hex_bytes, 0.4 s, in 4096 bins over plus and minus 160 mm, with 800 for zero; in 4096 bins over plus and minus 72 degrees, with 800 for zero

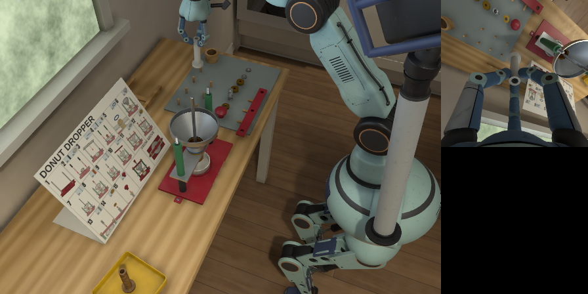R -74 774 1081, -1 100 0, -38 0 -93, 16, tips 0 -15 146, 14 8 146, -14 8 146. Base. Camera 1120, 0 77 64, 100 0 0

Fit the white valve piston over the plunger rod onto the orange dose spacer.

8FDB64517800800800FE780080A8017F77F47FC80C7F6803800800800
